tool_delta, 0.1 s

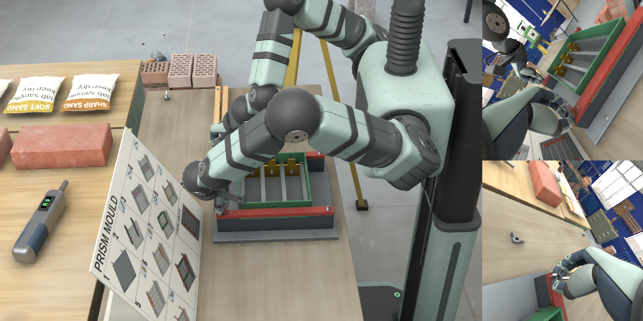R -94 984 1261, 0 100 0, -58 0 81, 9, tips 11 27 104, 20 48 104, 5 51 105, -8 35 48. L -95 984 1054, -2 100 1, -17 1 -98, 9, tips 15 -30 104, 21 -52 105, 5 -51 105, -8 -35 48. Base. Camera 1065, -3 63 78, 100 5 0

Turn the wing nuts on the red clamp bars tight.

R501498502501499546491t503510497i499496499m500495498r500501499 L501501501500501547491t498491497i498506498m500504498r500499499 B500500500
